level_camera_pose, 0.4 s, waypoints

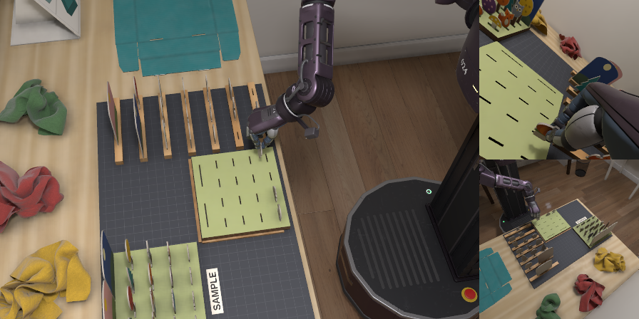R 45 1113 786, -8 100 0, -100 -8 -6, 0, tips 13 32 105, 14 43 105, 5 37 58, -9 34 51, -18 34 46. Base. Camera 1206, 0 83 56, 100 0 0
R511778447492600500400492494000t500500500i500500500m500500500r500500500l500500500 B500500500

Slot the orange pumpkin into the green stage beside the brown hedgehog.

R517782437492600500400492496000t501506498i501498499m500500501
